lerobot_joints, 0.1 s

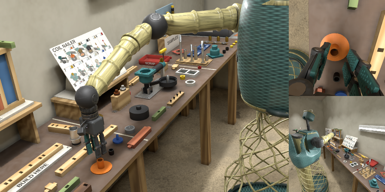R joints 95 -18 64 55 111 71 8, 749 386 89, -1 0 -100, 87 -49 0, 38. Torso joints 653. Base. Camera 275 1486 845, 21 -88 -42, -98 -19 -9
{"j1.pos": 95.2, "j2.pos": -18.3, "j3.pos": 63.7, "j4.pos": 55.3, "j5.pos": 111.2, "j6.pos": 70.6, "j7.pos": 7.7, "grip.pos": 34, "t1.pos": 653.4, "forward.pos": 0.0, "left.pos": 0.0, "turn_left.pos": 0.0}

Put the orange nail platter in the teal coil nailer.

{"j1.pos": 93.3, "j2.pos": -18.4, "j3.pos": 62.5, "j4.pos": 55.7, "j5.pos": 110.0, "j6.pos": 68.7, "j7.pos": 8.5, "grip.pos": 34, "t1.pos": 653.4, "forward.pos": -0.1, "left.pos": 0.0, "turn_left.pos": 0.0}
